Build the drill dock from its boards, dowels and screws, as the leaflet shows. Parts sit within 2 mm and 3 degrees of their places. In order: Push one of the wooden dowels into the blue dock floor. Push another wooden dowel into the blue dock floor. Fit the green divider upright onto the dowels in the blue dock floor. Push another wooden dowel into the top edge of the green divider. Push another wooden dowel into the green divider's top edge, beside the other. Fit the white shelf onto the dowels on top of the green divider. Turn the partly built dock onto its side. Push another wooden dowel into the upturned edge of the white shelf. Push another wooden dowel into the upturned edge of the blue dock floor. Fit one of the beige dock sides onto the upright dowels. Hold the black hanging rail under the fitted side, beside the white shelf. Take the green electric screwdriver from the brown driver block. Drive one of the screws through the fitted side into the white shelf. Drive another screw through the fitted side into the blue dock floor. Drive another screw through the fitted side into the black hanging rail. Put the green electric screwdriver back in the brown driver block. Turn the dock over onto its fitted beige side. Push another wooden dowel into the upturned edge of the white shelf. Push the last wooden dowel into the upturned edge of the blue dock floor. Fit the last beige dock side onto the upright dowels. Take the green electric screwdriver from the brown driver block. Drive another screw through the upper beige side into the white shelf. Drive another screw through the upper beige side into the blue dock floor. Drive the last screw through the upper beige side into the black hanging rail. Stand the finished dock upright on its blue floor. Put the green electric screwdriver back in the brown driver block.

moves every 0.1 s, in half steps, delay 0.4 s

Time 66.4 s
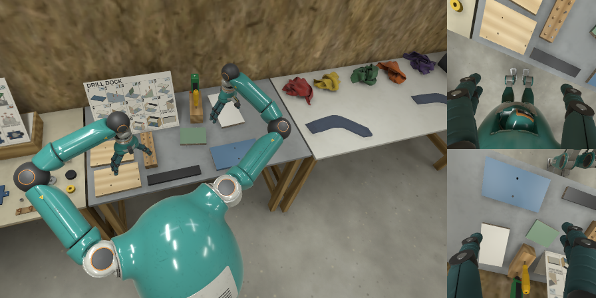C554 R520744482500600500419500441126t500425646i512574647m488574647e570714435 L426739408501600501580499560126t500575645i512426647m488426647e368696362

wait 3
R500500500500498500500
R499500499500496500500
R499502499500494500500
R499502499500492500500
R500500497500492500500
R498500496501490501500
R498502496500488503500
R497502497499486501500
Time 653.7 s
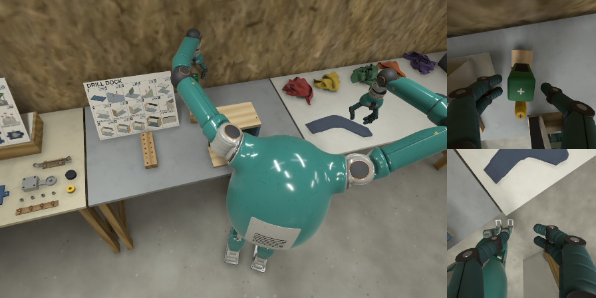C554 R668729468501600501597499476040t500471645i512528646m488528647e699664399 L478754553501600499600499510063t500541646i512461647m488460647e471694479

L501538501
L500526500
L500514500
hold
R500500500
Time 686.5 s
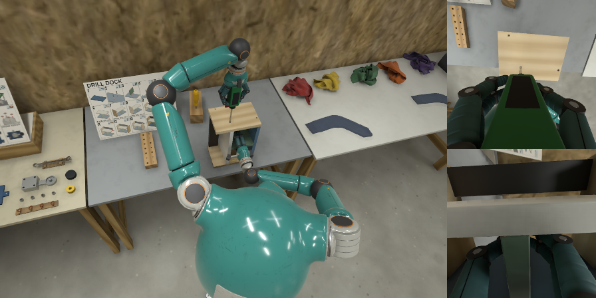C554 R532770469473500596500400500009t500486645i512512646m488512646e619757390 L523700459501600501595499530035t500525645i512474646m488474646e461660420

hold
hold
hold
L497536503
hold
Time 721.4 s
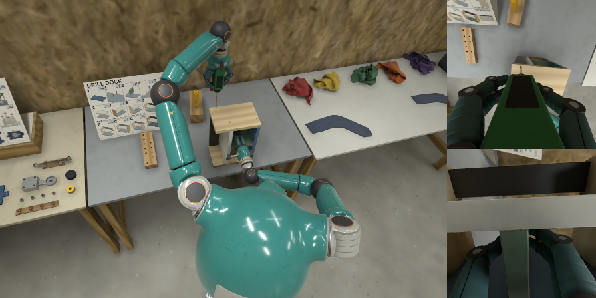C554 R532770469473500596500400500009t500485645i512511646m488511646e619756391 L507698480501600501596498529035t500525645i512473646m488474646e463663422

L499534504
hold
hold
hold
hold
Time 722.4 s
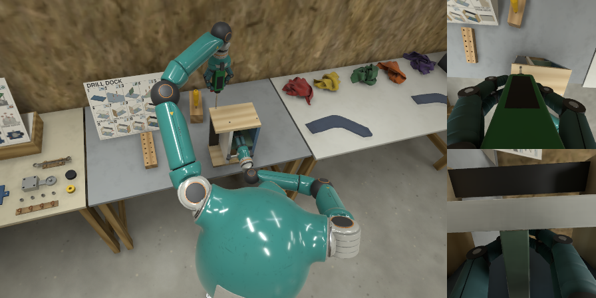C554 R532770469473500596500400500009t500485645i512511646m488511646e619756391 L507699479500600501596499530035t500525644i512473646m488474646e463663423

L499532501
L500532503
L499534504
hold
L497534503
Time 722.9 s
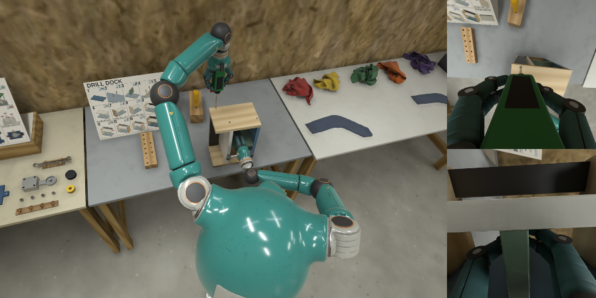C554 R532770469473500596500400500009t500485645i512511646m488511646e619756391 L507699479501600501596499530035t500525644i512473646m488474646e463663423

L499534504
L499536504
hold
hold
L499536504
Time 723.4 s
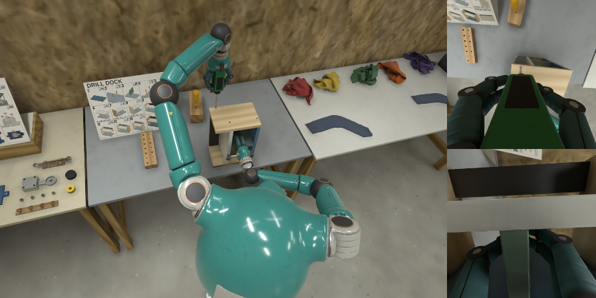C554 R532770469473500596500400500009t500485645i512511646m488511646e619756391 L507700479501600501595499530035t500525644i512473646m488474646e463664423

hold
L499536504
L499536504
L499536504
L499538504
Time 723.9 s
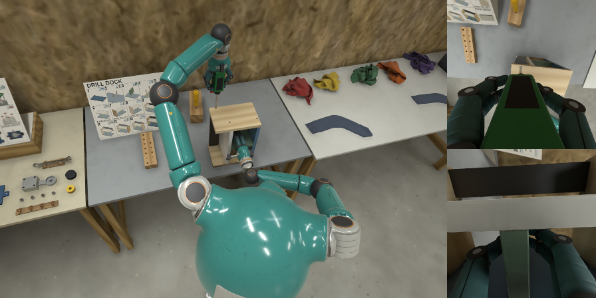C554 R532770469473500596500400500009t500485645i512511646m488511646e619756391 L507700479501600501595499530035t500525644i512473646m488474646e462664423

hold
hold
hold
L499536504
L499538504
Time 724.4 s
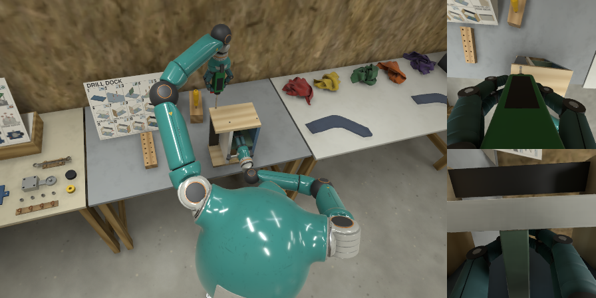C554 R532770469473500596500400500009t500485645i512511646m488511646e619756391 L507701479501600501595499530035t500525644i512473646m488474646e462664423

hold
hold
hold
L499538504
hold
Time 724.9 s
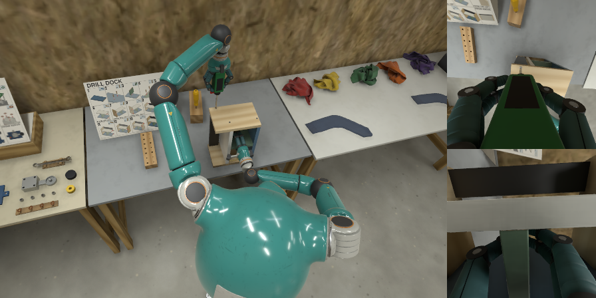C554 R532770469473500596500400500009t500485645i512511646m488511646e619756391 L507701479501600501595499530035t500525644i512473646m488474646e462664423

hold
L499538504
hold
hold
L499538504
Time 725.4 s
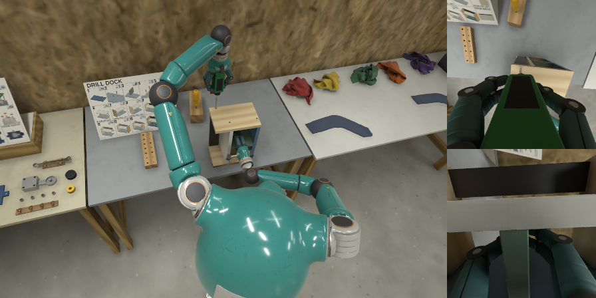C554 R532770469473500596500400500009t500485645i512511646m488511646e619756391 L507702479501600501595499530035t500525644i512473646m488474646e462664423

hold
hold
hold
hold
L497538503
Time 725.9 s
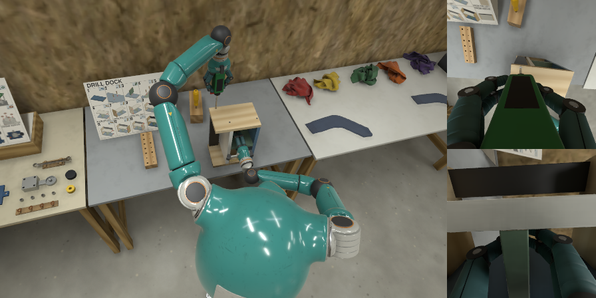C554 R532770469473500596500400500009t500485645i512511646m488511646e619756391 L507702479501600501595499530035t500525644i512473646m488474646e462664423

hold
L499538504
hold
hold
L500514503
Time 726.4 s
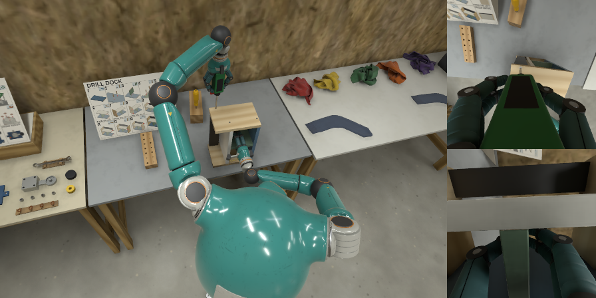C554 R532770469473500596500400500009t500485645i512511646m488511646e619756391 L507702479501600502595499531035t500525644i512473646m488474646e462664423

L496490502
L488464495
L476442484
L454448470499502499500
L433470461496502499500
L420492455
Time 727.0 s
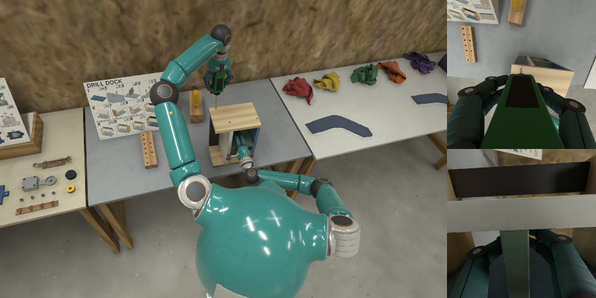C554 R532770469473500596500400500009t500485645i512511646m488511646e619756391 L507701480500600500595500530035t500525645i512473646m488474646e462664423

L415510451
L417526452497500500500
L418538454
L422548455
L430554459
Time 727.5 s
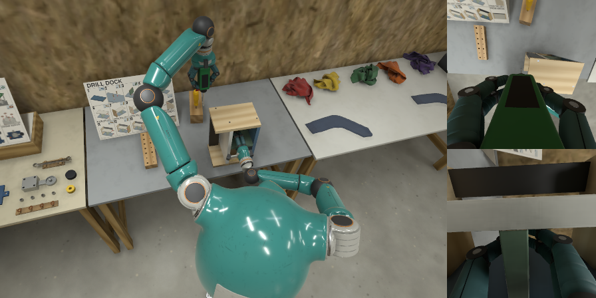C554 R532769469473500596500400500009t500485645i512511646m488511646e619756391 L490691470502600499596498529035t500525645i512473646m488474646e451662416

L443560468500500500500
L456560474501500501500
L471548482
L481532488
L491518495500500500500
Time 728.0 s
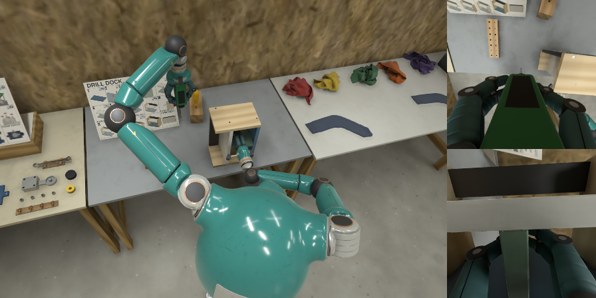C554 R532769469473500596500400500009t500485645i512511646m488511646e619756391 L469703458502600499596498529035t500525645i512473646m488474646e430671402

L499506499
hold
hold
hold
hold
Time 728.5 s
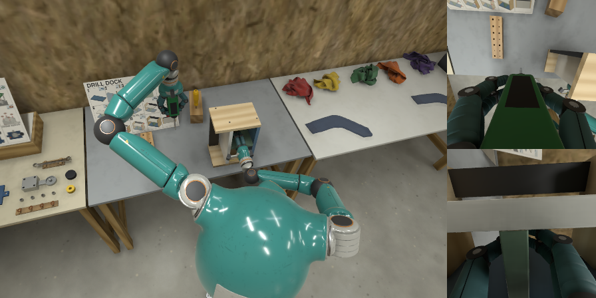C554 R532769469473500596500400500009t500485645i512511646m488511646e619756391 L463712454501600501596498529035t500525645i512473646m488474646e423676394

L500498503
L502498504
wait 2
Rm500469482 L500500500
hold
R499492499
R501480499
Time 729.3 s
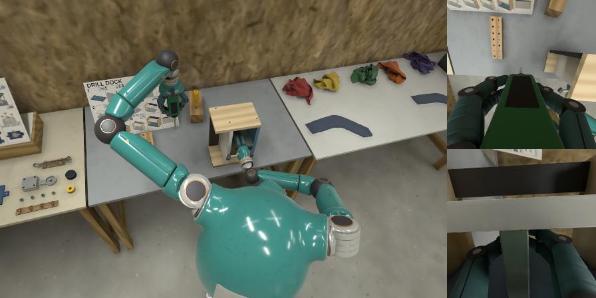C554 R532769469473500596500400500009t500485645i512511646m488511646e619756391 L463712455501600500596499529035t500525645i512473646m488474646e423676395

R503466500499500507500
R504450501498500520500
R503452500493500532500t500543468i500470482m500468480
R503460497489498539500i500472483
R500472497491498540500
R500480497492500536500i500473484m500471483
R498488496495498530500
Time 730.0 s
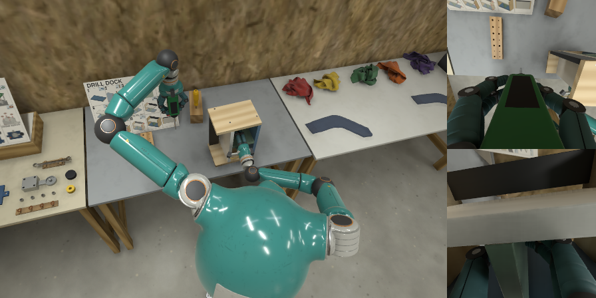C554 R532764469473500596506400502009t500483646i512508644m488510646e620755391 L463712455501600500596498529035t500525645i512473646m488474646e423676395

R500488497496498526500
R499492499494500522500
R499492499495500520500
R500494497497500519500
R500494497497498519500
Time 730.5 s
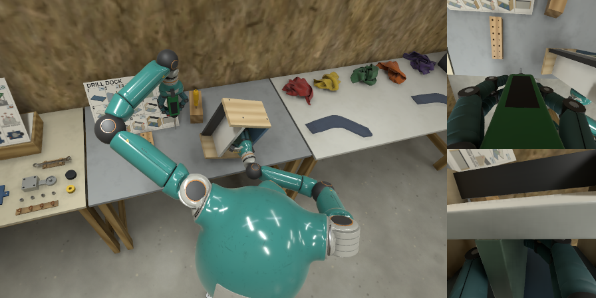C554 R533759469471499596538408510009t500482646i512508644m488509645e621759388 L463712455501600500596498529035t500525645i512473646m488474646e423676395

R498496496495498520500
R500498497494500524500
R500502497493500529500
R499506499491498535500e492522479
R497512497489498539500
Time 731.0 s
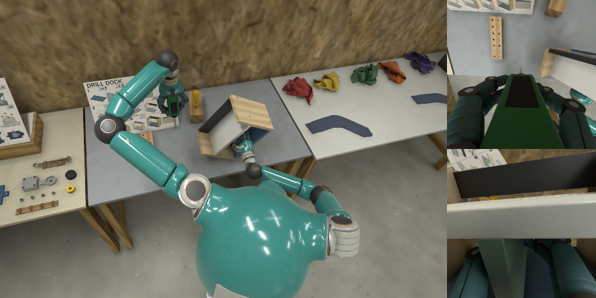C554 R533758469471498596554417515009t500482646i512508644m488509645e620763385 L463712455501600500596498529035t500525645i512473646m488474646e423676395

R498516496490498542500
R497522495490498542500e485530468
R498526496490498542500e483530468
R497530497490498542500e478530464
R499534499488498543500e477530463
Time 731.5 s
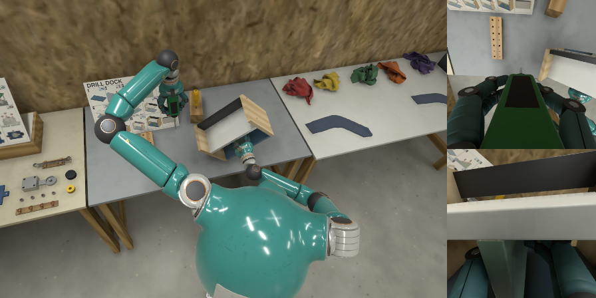C554 R532761469471498596575437521009t500482646i512508644m488509645e617769380 L463712455501600500596499529035t500525645i512473646m488474646e423676395

R496534496488498543500e475526465
R497540495488498540500e474524466
R498542496492498533500i500471482e477520469
R500542497494500522500e480514477
R500534497496500513500i500469481m500469481e487508488
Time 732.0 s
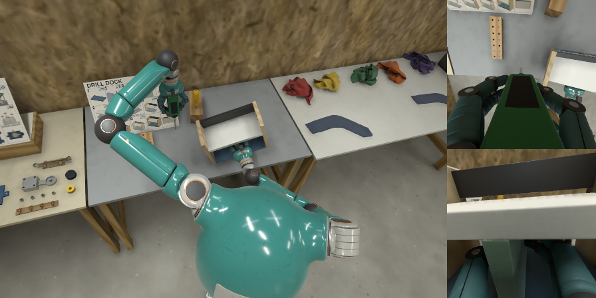C554 R532771469470496595592473528009t500483645i512509645m488509645e612777370 L463712455501600500596499529035t500525645i512473646m488474646e423676395

R500522497499500504500
R499510499
R499500499t500541471i500467480m500467480
hold
hold
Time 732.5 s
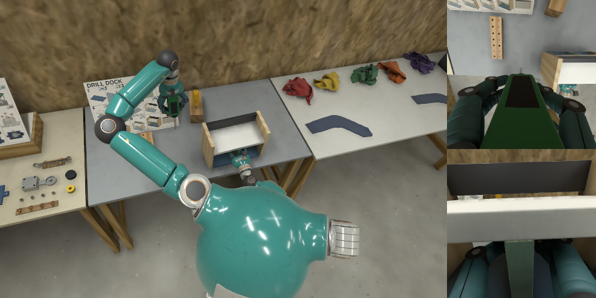C554 R532783468470495595595500530009t500485644i512511645m488511646e606782363 L463712455501600500596499529035t500525645i512473646m488474646e423676395

R501498499
R501502499
hold
hold
hold
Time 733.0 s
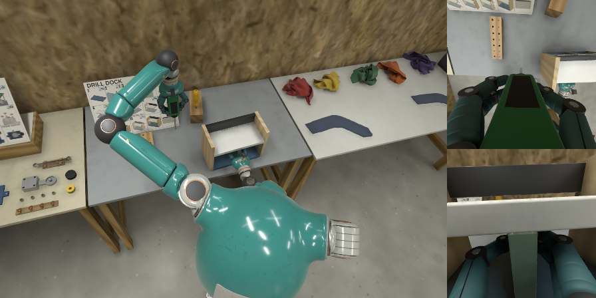C554 R532785468470496595595500530009t500485644i512511646m488511646e605782363 L463712455501600500596499529035t500525645i512473646m488474646e423676395

R501504499
R501508499
hold
hold
Rt500540472i500466478m500467479
R501508499
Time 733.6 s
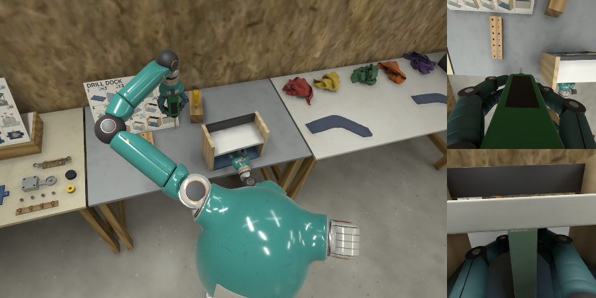C554 R532786468470495595595500530009t500485644i512511646m488511646e605782363 L463712455501600500596499529035t500525645i512473646m488474646e423676395

hold
hold
R500494500500500500500
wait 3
R500494500500500500500 L500486494503500500500
hold
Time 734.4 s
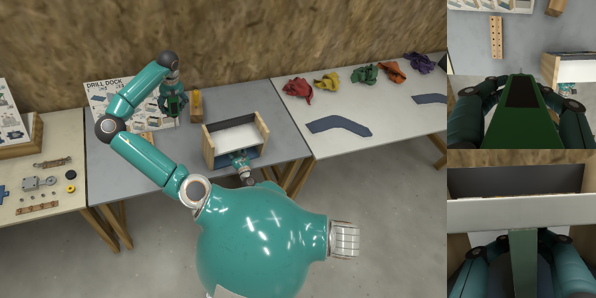C554 R532786468470495595595500530009t500485644i512511646m488511646e605782363 L463713455501600500596499529035t500525645i512473646m488474646e423676395

hold
hold
R500500500t500530483i500474486m500475487
Rt500509496i500492497m500492497
Rt500499500i500501500m500501500
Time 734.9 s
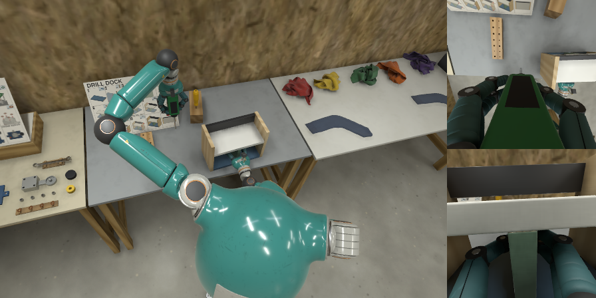C554 R532785468470496595595500530009t500485644i512511646m488511646e605782363 L463711454501600501596498529035t500525645i512473646m488474646e423676394

Rt500498500i500502500m500502500
Rt500497500i500503500m500503500
Rt500496500i500504500m500504500
R501502499t500489501i500513500m500513500
Rt500491501i500511500m500511500
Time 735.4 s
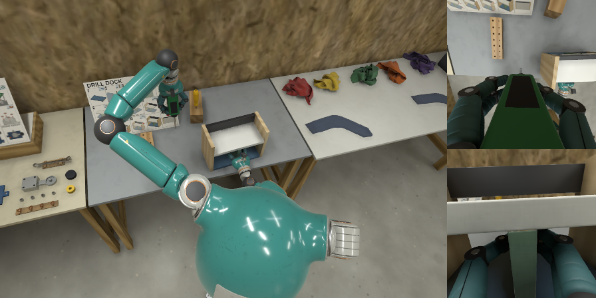C554 R532785468470496595595500530012t500483644i512513646m488513646e605782363 L463711454501600501596498529035t500525645i512473646m488474646e423676394

Rt500495501i500508500
hold
hold
hold
hold
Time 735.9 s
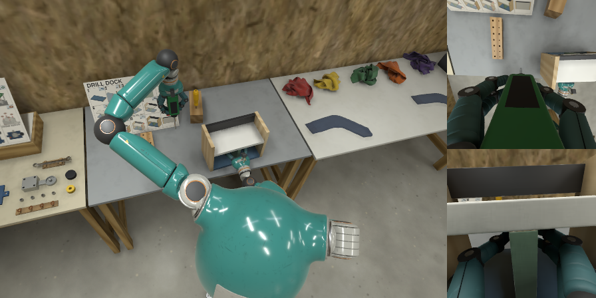C554 R532785468470496595595500530034t500473645i512524646m488524646e605782363 L463711454501600501596498529035t500525645i512473646m488474646e423676394

R501498496t500499500
R508504473
R515518444
R525520415
R533510398
R537502404e553518426
R541496424
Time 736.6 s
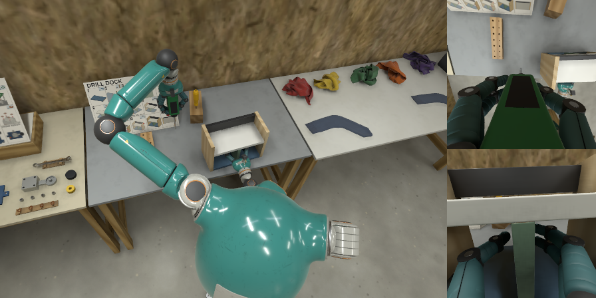C554 R533786464470496595595500530036t500473645i512526646m488526646e606783361 L463711455501600501596498529035t500525645i512473646m488474646e423676394

R563486457
R588478482
R606472493 L500496500
R613470494
R614468495
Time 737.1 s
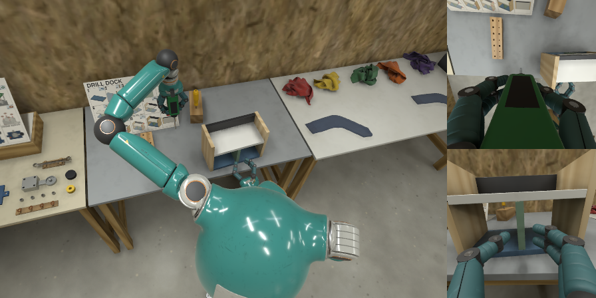C554 R543788441470496595595500530036t500473645i512526646m488526646e619789341 L463711454501600501596498529035t500525645i512473646m488474646e423676394

R614468495
R613470497
R612470495
R602472494
R588476495
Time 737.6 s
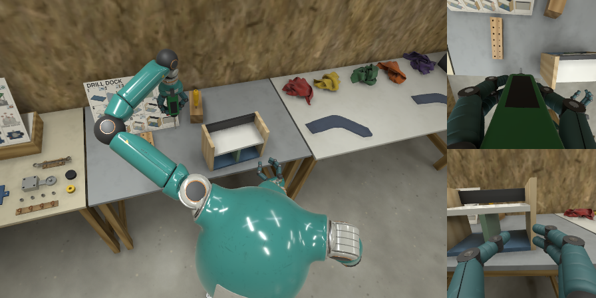C554 R573780439470496595595500530036t500473645i512526646m488526646e643782333 L463711454501600501596498529035t500525645i512473646m488474646e423676394

R566482498
R547488499
R524494500
hold
R500500500
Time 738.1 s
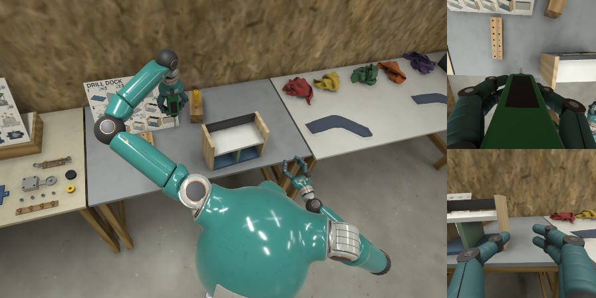C554 R600773437470495595595500530036t500473645i512526646m488526646e661768323 L463711454501600501596498529035t500525645i512473646m488474646e423676394

hold
hold
hold
R500498500
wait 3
B504501497
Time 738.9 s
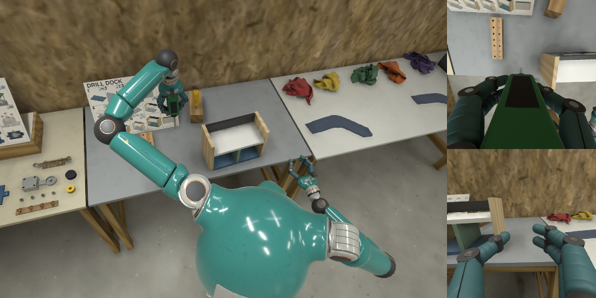C554 R604772437470495595595500530036t500473645i512526646m488526646e664766320 L463711454501600501596498529035t500525645i512473646m488474646e423676394

B514505488
B528510476
B541514465
B550516458
B554517455
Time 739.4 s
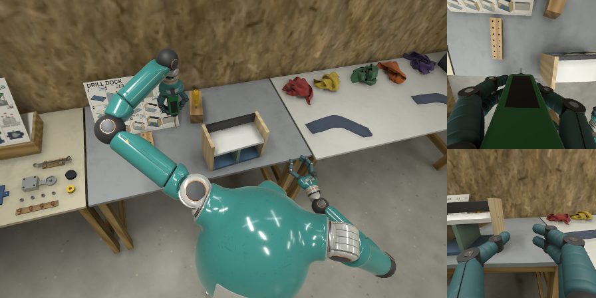C554 R605771437471495596596500529036t500473645i512526646m488526646e664765320 L464710455501600502596498528035t500525645i512473646m488474646e423676395

B552516457
B545514462
B534511471
B520506483
hold
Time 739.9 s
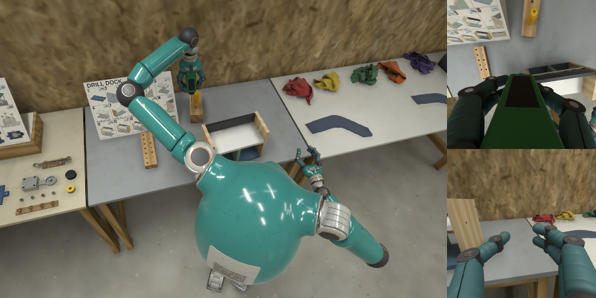C554 R618772454485495599599500515036t500473645i512526646m488526646e660765328 L482711493502600501599498514035t500525645i512473646m488474646e432676434

hold
hold
hold
hold
hold
